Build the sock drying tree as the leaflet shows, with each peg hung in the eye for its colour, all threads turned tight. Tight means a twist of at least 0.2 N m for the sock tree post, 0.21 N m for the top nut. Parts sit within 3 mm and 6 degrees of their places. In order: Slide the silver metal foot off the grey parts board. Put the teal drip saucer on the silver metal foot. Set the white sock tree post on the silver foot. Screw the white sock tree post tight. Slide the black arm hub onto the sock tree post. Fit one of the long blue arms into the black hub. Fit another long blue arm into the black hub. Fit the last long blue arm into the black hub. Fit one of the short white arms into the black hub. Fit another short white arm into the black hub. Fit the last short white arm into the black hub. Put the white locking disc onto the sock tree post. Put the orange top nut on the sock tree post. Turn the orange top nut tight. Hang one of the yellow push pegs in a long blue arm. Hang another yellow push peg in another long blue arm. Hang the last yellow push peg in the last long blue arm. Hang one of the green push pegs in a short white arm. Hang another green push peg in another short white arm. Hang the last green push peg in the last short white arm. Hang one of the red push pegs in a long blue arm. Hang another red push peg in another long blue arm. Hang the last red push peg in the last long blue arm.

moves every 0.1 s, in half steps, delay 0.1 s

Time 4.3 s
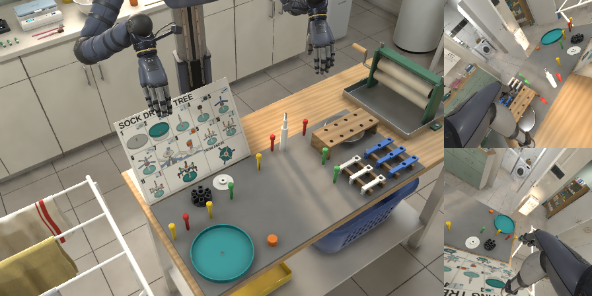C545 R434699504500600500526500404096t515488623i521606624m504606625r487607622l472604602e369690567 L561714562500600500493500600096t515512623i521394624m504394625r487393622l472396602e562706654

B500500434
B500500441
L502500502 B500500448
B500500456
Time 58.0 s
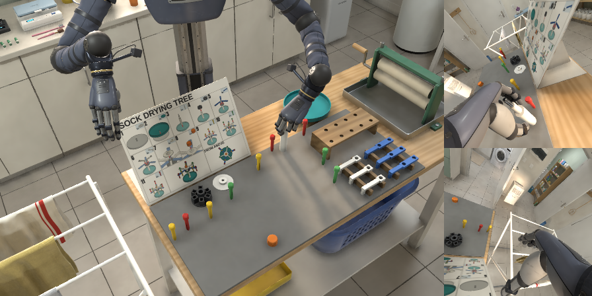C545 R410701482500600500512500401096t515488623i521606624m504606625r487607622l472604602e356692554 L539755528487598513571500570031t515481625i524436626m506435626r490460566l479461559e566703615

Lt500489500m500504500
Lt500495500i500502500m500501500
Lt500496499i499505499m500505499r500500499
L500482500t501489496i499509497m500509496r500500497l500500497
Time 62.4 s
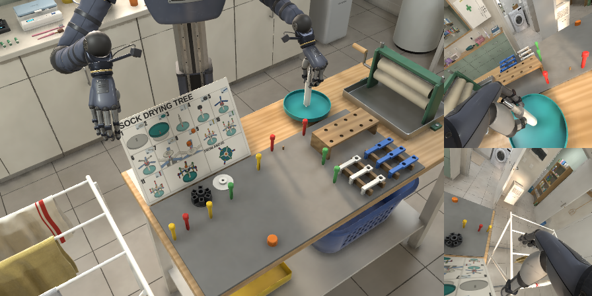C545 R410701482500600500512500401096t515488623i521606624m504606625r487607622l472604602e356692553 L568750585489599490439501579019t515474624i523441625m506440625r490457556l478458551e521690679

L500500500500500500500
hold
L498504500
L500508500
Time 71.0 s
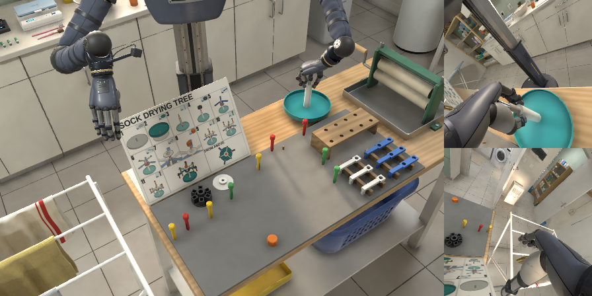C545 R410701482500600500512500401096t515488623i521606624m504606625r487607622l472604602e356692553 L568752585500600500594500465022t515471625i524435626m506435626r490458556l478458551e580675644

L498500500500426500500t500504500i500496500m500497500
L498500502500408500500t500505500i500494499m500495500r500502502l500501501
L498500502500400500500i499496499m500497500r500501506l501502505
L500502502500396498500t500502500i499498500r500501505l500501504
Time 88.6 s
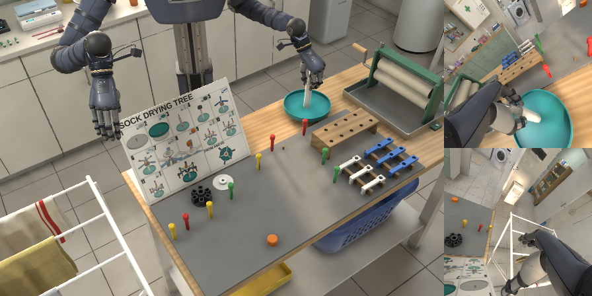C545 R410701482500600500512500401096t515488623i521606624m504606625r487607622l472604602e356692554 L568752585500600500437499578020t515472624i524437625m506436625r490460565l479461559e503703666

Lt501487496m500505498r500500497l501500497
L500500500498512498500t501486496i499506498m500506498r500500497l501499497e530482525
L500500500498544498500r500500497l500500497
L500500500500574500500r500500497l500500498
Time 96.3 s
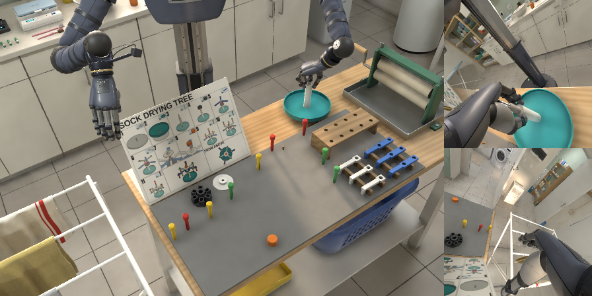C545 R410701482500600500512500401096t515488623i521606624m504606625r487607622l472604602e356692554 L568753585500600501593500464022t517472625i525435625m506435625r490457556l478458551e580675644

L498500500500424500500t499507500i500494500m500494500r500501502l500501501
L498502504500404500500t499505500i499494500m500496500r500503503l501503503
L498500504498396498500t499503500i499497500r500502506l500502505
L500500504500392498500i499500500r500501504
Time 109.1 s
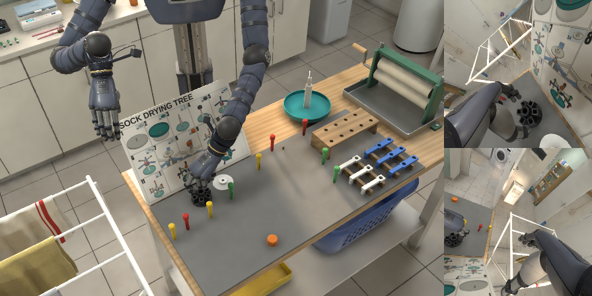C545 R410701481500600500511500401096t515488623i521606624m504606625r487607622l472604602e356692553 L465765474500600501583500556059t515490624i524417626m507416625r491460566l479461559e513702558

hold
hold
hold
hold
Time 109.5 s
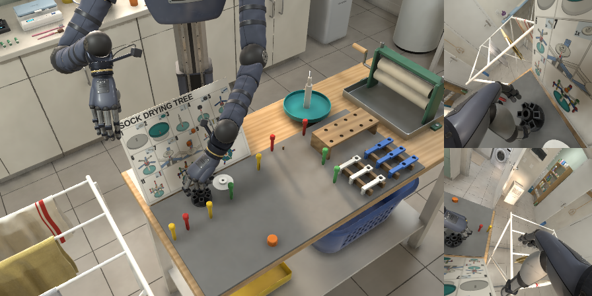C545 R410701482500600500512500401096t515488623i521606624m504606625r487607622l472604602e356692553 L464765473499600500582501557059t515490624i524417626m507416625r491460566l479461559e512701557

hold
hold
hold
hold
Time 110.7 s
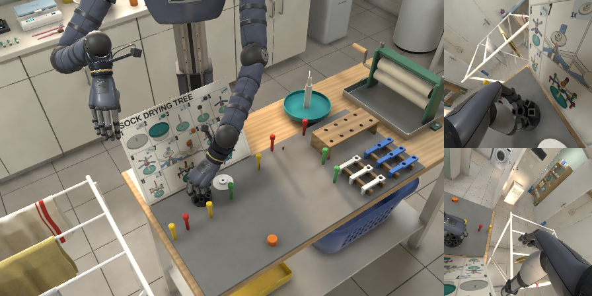C545 R410701482500600500512500401096t515488623i521606624m504606625r487607622l472604602e356692554 L465772474500600500582500557022t515472625i524435626m507436625r491460566l479461559e513699556

L504500502t501493498i499505499m499504498r499500499l500500499
L509484507502500500500t502484495i499508498m499507497r500500497l500500497
L519462516t502479493i499509497m499509496l501500497
L535436531t502481494i499509497r500500497
L550422546t501483495m500509497r500500497l501499497
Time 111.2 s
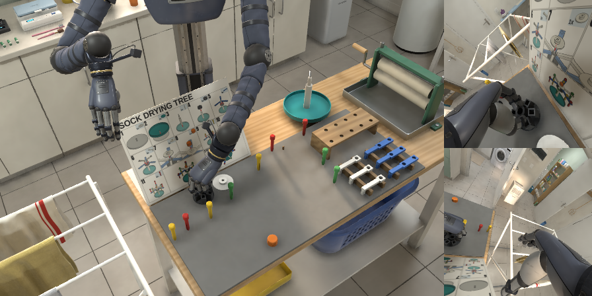C545 R410701481500600500512500401096t515488623i521606624m504606625r487607622l472604602e356692553 L468766476500600500582500557018t515470624i524437625m506437625r491460563l479461557e522703560

L558414553t501481494i498511496m500510496
L558414555i498510497r500500497
L558414553r500500497l500500498
L558414553l500500498
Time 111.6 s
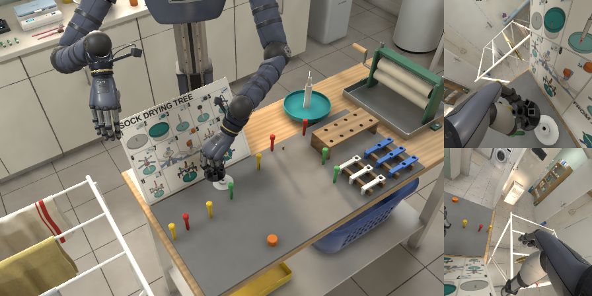C545 R410701482500600500512500401096t515488623i521606624m504606625r487607622l472604602e356692553 L480748487500600500582500557018t515470624i523437625m506437625r491460560l479460554e539705570

L558412553
L558412553r499499498l500499499
L558414553
L560414553
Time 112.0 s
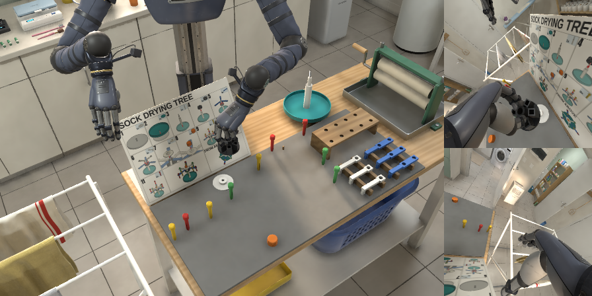C545 R410701482500600500512500401096t515488623i521606624m504606625r487607622l472604602e356692554 L492730499500600500582500557018t515470624i523437625m506437625r490460557l479460552e554702577

L560412553r500498499l500499499
L558412553
L558412553
L556414551
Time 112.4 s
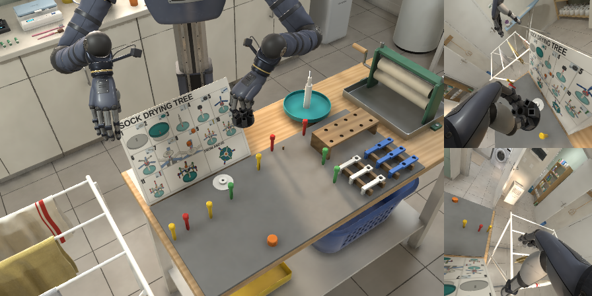C545 R410701482500600500512500401096t515488623i521606624m504606625r487607622l472604602e356692554 L505711510500600500582500557018t515470624i523437625m506437625r490458556l478458551e566695583

L548426544
L539442535
L526474522
L513500509
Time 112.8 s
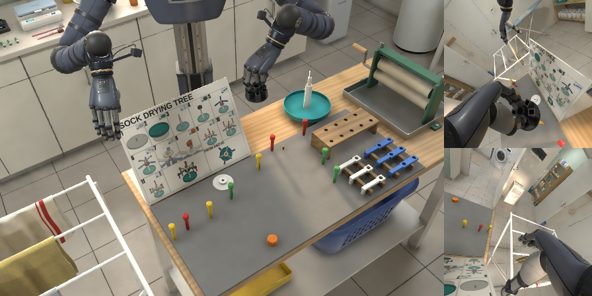C545 R410701482500600500512500401096t515488623i521606624m504606625r487607622l472604602e356692554 L514697519500600500582500557018t515470624i523437625m506437625r490458556l478458551e574689587

L504508502
hold
hold
hold
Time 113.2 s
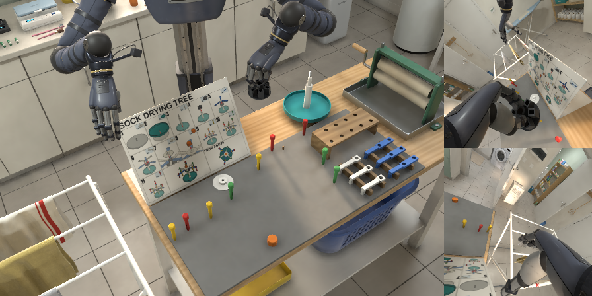C545 R410701481500600500512500401096t515488623i521606624m504606625r487607622l472604602e356692553 L515698520500600500582500557018t515470624i523437625m506437625r490458556l478458551e574689588

L500500500 B500500498
B500500492
B500500483
B500500474
R496500500 L496498500 B500500465
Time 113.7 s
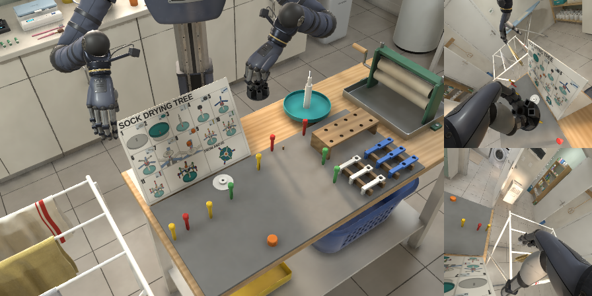C545 R406701483500600500508500400096t515488623i521606624m504606625r487607622l472604602e353692558 L512699518500600500584500554018t515470624i523437625m506437625r490458556l478458551e572689583

R496500502 B500500457
R496500502 B500500450
L498500500 B500500443
B500500436
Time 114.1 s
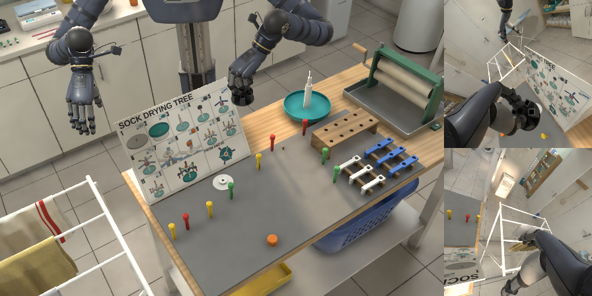C545 R387701491500600500495500400096t515488623i521606624m504606625r487607622l472604602e344692574 L497698511500600500591500542018t515470624i523437625m506437625r490458556l478458551e565689566

R498500502 B500500431
B500500427
L498498502 B501500423
B501500419
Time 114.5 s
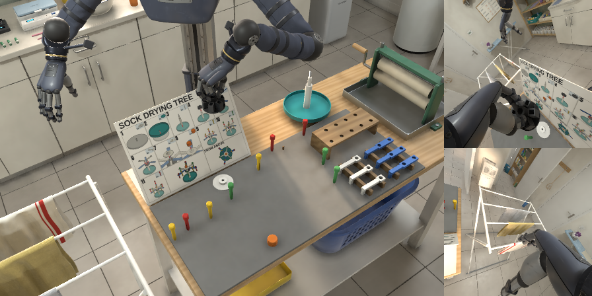C545 R360701508500600500474500403096t515488623i521606624m504606625r487607622l472604602e336692599 L472699505500600501597500522018t515470624i523437625m506437625r490458556l478458551e550689544

B500500417
B500500417
B500500417
B500500418
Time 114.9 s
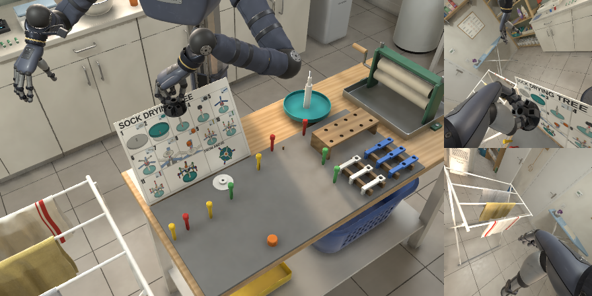C545 R335701535500600500451500413096t515488623i521606624m504606625r487607622l472604602e333692629 L442698504500600500600500498018t515470624i523437625m506437625r490458556l478458551e527689523

B500500420
Lt500481494 B501500423
B501500426
B500500431
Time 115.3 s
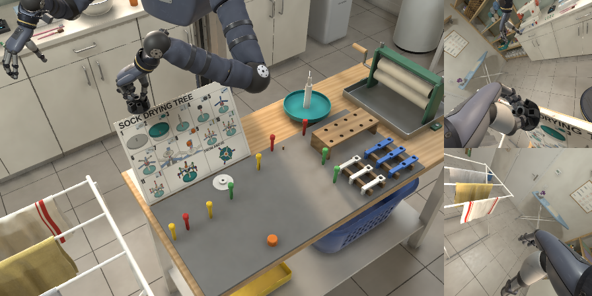C545 R317701565500600500432500427096t515488623i521606624m504606625r487607622l472604602e338692657 L414698510500600500597500474018t514470624i523437625m506437625r490458556l478458551e501689508

B500500437
B500500444
B500500451
L502500498 B500500458
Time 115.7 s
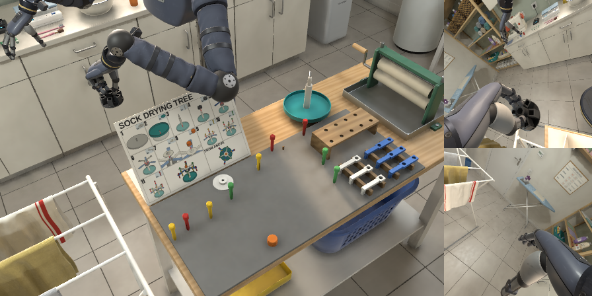C545 R309701592500600500420500440096t515488623i521606624m504606625r487607622l472604602e345692676 L394698520501600500590500457018t514470624i523438625m506437625r490458556l478458551e481689502

R502500496 B500500466
B500500475
L502500498 B500500484
R500498498 B500500492
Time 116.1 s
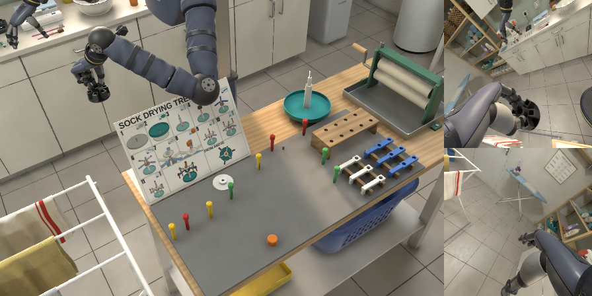C545 R307701605500600500415500448096t515488623i521606624m504606625r487607622l472604602e350692685 L385698526501600500586500449018t514470624i523438625m506437625r490458556l478458551e471689500

B493500498
Lt503481494i499510497 B480500501
B464500502
B452500502
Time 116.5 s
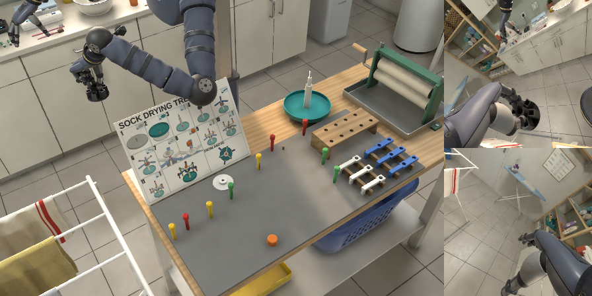C545 R309702608501600501414501449096t515488623i521606624m504606625r487607622l472604602e357692689 L387699528501600501585499448018t514470624i524438625m506437625r490458556l478458551e477689504

R517492510 L517492510 B447500502
B449500502
B458500502
Lt502483495i498509497m500509497r500499499 B472500501
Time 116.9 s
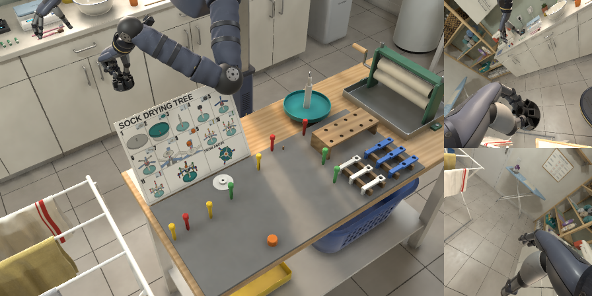C545 R332700621499600500414499449096t515488623i521606624m504606625r487607622l472604602e375692699 L410698541500600500585500448018t515470624i524438625m506437625r490458556l478458551e496689515

Lt501487497i498507498m500507498
B499500505
Li499507498 B501500513
B500500523
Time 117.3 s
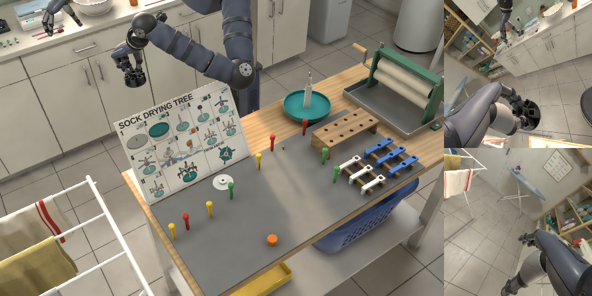C545 R334701620500600500415500448096t515488623i521606624m504606625r487607622l472604602e376692699 L413699541501600500586500449019t514471624i523438625m506438625r490457556l478458551e501689517

L510496503 B500500533
R510494501 B500500542
B500500551
L498502496 B500500558
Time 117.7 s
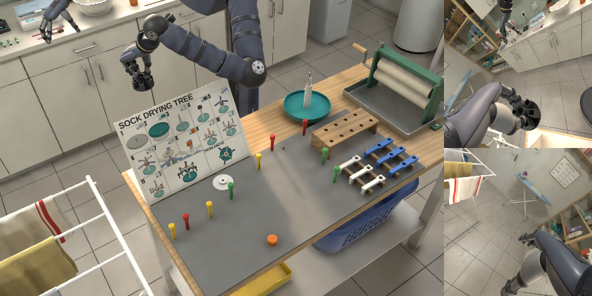C545 R338700605500600500421500439096t515488623i521606624m504606625r487607622l472604602e370692686 L425698535500600500591500459018t514471624i524438625m506437625r490457556l478458551e516689520

R496502496 B500500565
B500500570
R504498500 B500500575
B500500579
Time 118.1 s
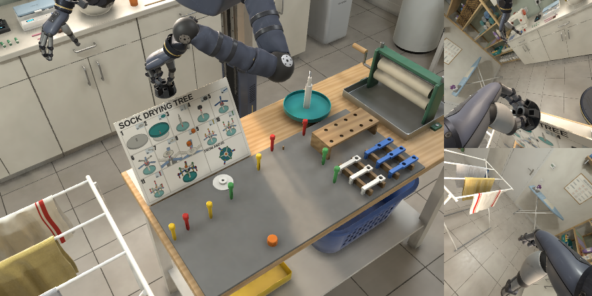C545 R347701576500600500435500424096t515488623i521606624m504606625r487607622l472604602e363692661 L446699525500600500597500478018t514471624i524438625m506437625r490457556l478458551e540689530

B500500581
L500500500 B500500582
R500500500 B500500582
B500500581
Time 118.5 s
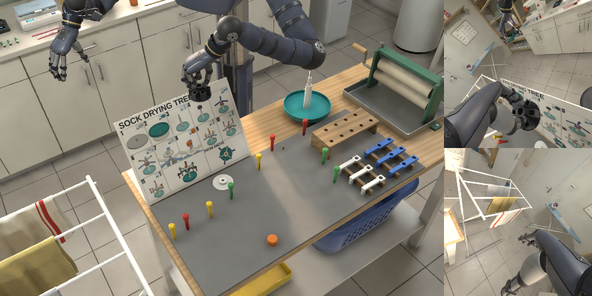C545 R367701545500600500455500411096t515488623i521606624m504606625r487607622l472604602e361692632 L475699520500600500600500502018t514471624i524438625m506437625r490457556l478458551e565689547

B500500578
B500500574
B500500569
B500500564
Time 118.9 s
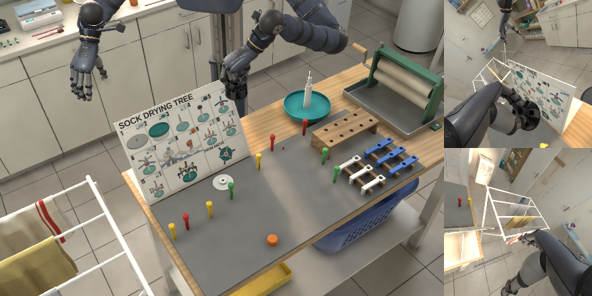C545 R392701522500600500476500403096t515488623i521606624m504606625r487607622l472604602e366692605 L503698522500600500597500525018t514471624i524438625m506437625r490457556l478458551e584689568

B500500557
B500500549
R498500502 B500500541
B500500532
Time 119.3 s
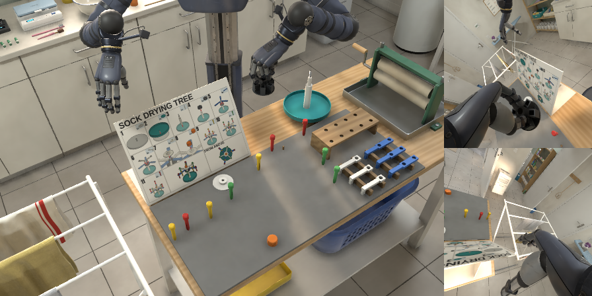C545 R412701508500600500492500400096t515488623i521606624m504606625r487607622l472604602e373692588 L522699527500600500592500540018t514471624i524438625m506437625r490457556l478458551e594689584

R496500502 L496498500 B499500523
B499500513
R496500502
hold
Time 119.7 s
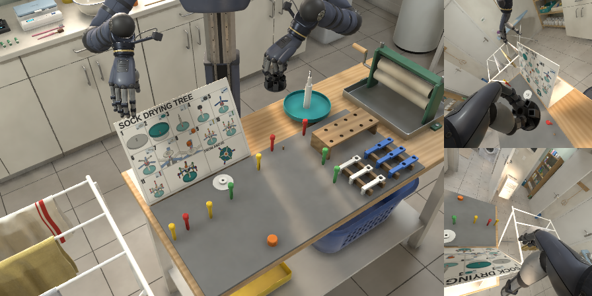C545 R420701505500600500499500400096t515488623i521606624m504606625r487607622l472604602e375692583 L529698529500600500589500545018t514471624i524438625m506437625r490457556l478458551e596689590

L498500500
hold
hold
hold
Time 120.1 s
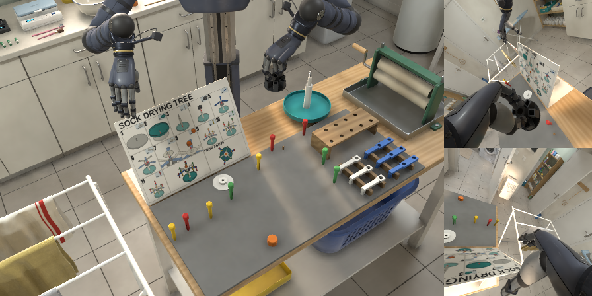C545 R419701505500600500498500400096t515488623i521606624m504606625r487607622l472604602e375692583 L528698529500600500589500545018t514471624i524438625m506437625r490457556l478458551e596689589

L516508523500506500500
L534518549500514500500
L550528573500522500500
L561532586500526502500e551472605
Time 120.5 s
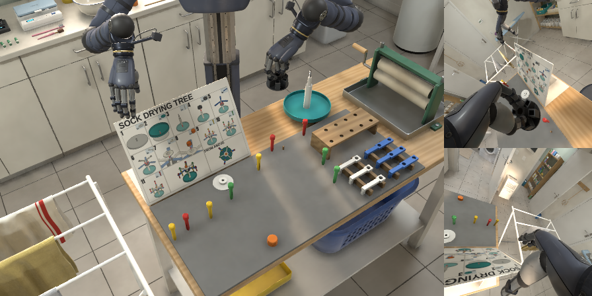C545 R419701505500600500498500400096t515488623i521606624m504606625r487607622l472604602e375692584 L533701536500600500592500539018t514471624i524438625m506437625r490457556l478458551e603687600

L564534592500528502500e546466614
L564536592502528500500t502484495m500508496e532468613
L564536592502528500500t503482494i499509497m499509496e515480612
L562536592502528500500t503480493i498510497m499510495e495496610
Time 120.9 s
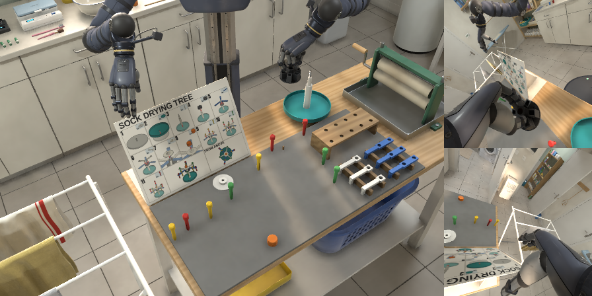C545 R420701505500600500498500400096t515488623i521606624m504606625r487607622l472604602e375692583 L547709555499600500598501520018t515471624i524438625m507438625r490457556l478458551e610681625

L564536592502530500500e481508605
L564536592502528500500
L563536588502526500500
L557534579502524498500
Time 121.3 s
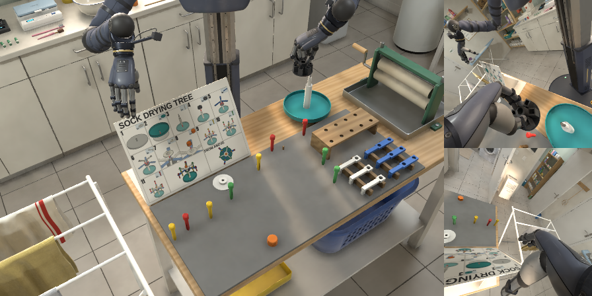C545 R419701505500600500498500400096t515488623i521606624m504606625r487607622l472604602e375692584 L561716574498600500600502499018t516470624i523437625m506438625r490457556l478458551e604683647

L539532556502518498500
L521530532502510498500
L509518513t500481493m500509496
hold
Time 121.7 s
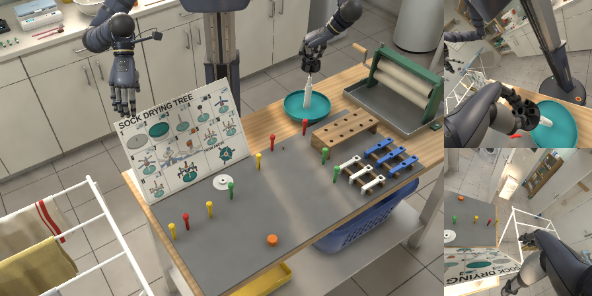C545 R419701505500600500498500400096t515488623i521606624m504606625r487607622l472604602e375692583 L568723585499600501599501488018t516470624i523437625m506438625r490457556l478458551e601682655

hold
hold
L500508500502502500500
L498518498
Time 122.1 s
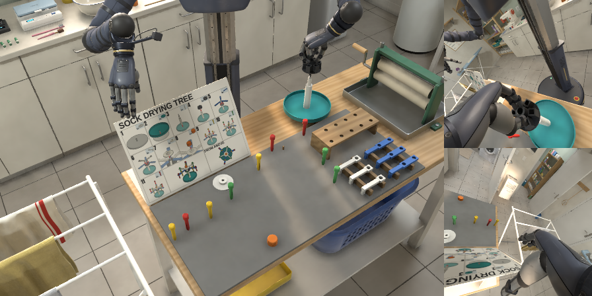C545 R419701505500600500498500400096t515488623i521606624m504606625r487607622l472604602e375692583 L568723585499600501599501488018t515470624i523437625m506438625r490457556l478458551e601682654

L498524498
L500526498
L500526500
L500524502
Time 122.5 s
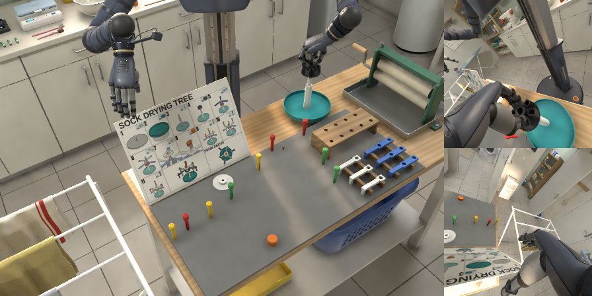C545 R419701505500600500498500400096t515488623i521606624m504606625r487607622l472604602e375692583 L568728585499600502599501487018t515470624i523437625m506438625r490457556l478458551e600683654

L500520500
L500514500
L500510500
L500508500
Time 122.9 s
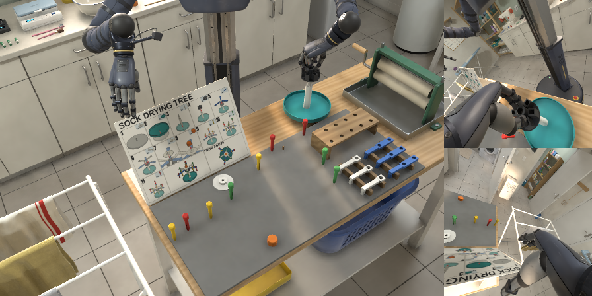C545 R419701505500600500498500400096t515488623i521606624m504606625r487607622l472604602e375692583 L568732585499600502599501487018t515470624i523437625m506438625r490457556l478458551e600684654

L500508500
L500508500
Lt500481494
hold
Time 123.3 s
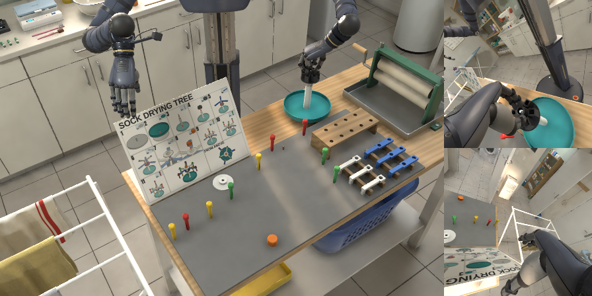C545 R419701505500600500498500400096t515488623i521606624m504606625r487607622l472604602e375692583 L568734585499600502599501487018t515470624i523437625m506438625r490457556l478458551e600685654

hold
L500512500
L498524500500498502500
L498530500
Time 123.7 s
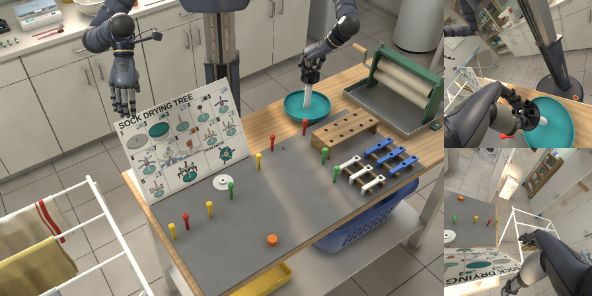C545 R419701505500600500498500400096t515488623i521606624m504606625r487607622l472604602e375692583 L568736585499600502599501488018t514470624i523438625m506438625r490457556l478458551e599685654

L500528500
L500520500
L500510500
L500504500
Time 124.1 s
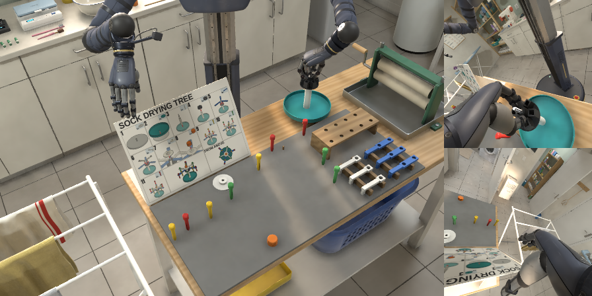C545 R419701505500600500498500400096t515488623i521606624m504606625r487607622l472604602e375692583 L568741585498600502599502488018t514470624i523438625m506438625r490457556l478458551e598686654

hold
hold
R500480500 Lt501485496i499508497m500507497
R500458500 L500498500t500495499i500503499m500502499
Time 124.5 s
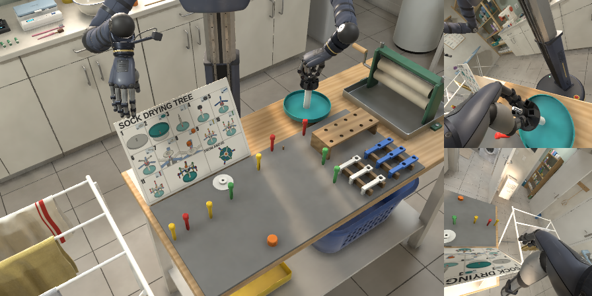C545 R419700505500600500498500400096t515488623i521606624m504606625r487607622l472604602e375691583 L568741585498600502599502488018t514470624i523438625m506438625r490457556l478458551e598687654

R500450500 Lt500501500i500499500m500499500
R500458500 Lt500502500i500497500m500498500
R500474500 Lt500503500i500496500m500497500
L500494500t500504500i500496500m500496500
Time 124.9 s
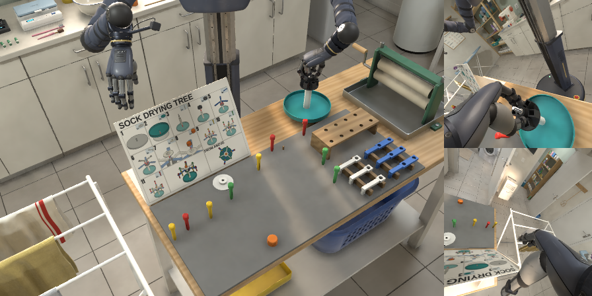C545 R419691505500600500498500400096t515488623i521606624m504606625r487607622l472604602e376688579 L568741585498600502599502488022t514473624i523436625m506436625r490457556l478458551e598686654

L500472500t501504500i500494500m500494500r500502504l500500503
L502448500500498500500l500501503
L518438502500484500500r500502507l501502506
L536438501500466500500r500500504l500501504
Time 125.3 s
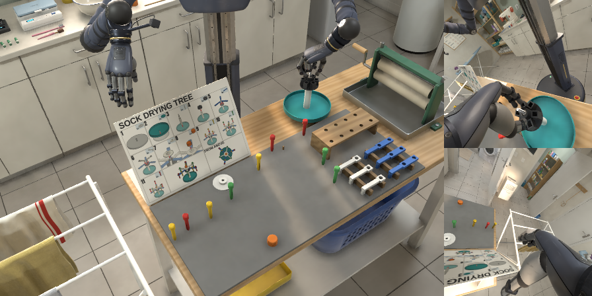C545 R419691505500600500498500400096t515488623i521606624m504606625r487607622l472604602e376688578 L569734584498600502599502490032t515477624i523430625m506430625r490459559l478459554e599684656

L554444501498446498500r500500502l500500503
L568450502498434496500r500500502l500500502
L562460501500440498500
L548470500500454498500r500500502
